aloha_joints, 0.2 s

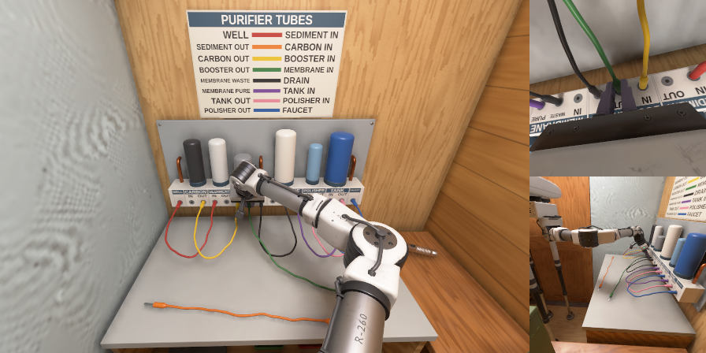R joints 38 95 -88 87 68 -70 53, 932 56 149, 57 0 -82, -1 100 -1, 12. Torso joints 660. Base. Head 0 28. Camera 260 0 620, 88 0 -47, 0 -100 0
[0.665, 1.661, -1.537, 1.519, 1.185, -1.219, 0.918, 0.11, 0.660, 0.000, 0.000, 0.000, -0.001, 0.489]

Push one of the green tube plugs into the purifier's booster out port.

[0.643, 1.657, -1.543, 1.473, 1.176, -1.197, 0.901, 0.00, 0.660, 0.000, 0.000, 0.000, 0.001, 0.490]
